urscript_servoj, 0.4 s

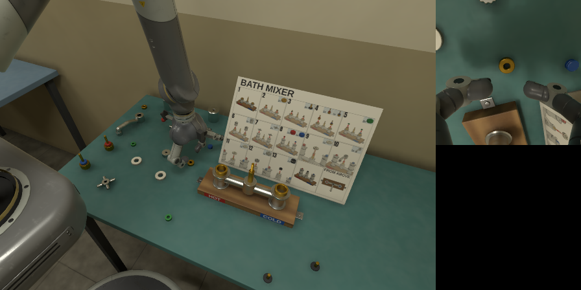R joints 3 49 2 118 -15 10 18, 528 -15 48, 8 -1 -100, 98 -18 8, 36, tips 0 -31 158, 30 121 160, 0 28 160, -30 121 160. Torso joints 908. Camera 72 -367 661, 62 34 -70, 49 -87 1
servoj([0.0542, 0.8553, 0.0304, 2.0540, -0.2615, 0.1831, 0.3086])
rq_move(195)
set_thumb([0.000, -0.031, 0.158])
set_index([0.030, 0.121, 0.160])
set_middle([0.000, 0.028, 0.160])
set_ring([-0.030, 0.121, 0.160])
set_torso([0.908])

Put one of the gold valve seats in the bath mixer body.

servoj([0.0316, 0.9084, 0.0199, 2.0259, -0.2492, 0.1536, 0.3269])
rq_move(194)
set_index([0.030, 0.125, 0.156])
set_ring([-0.030, 0.125, 0.156])
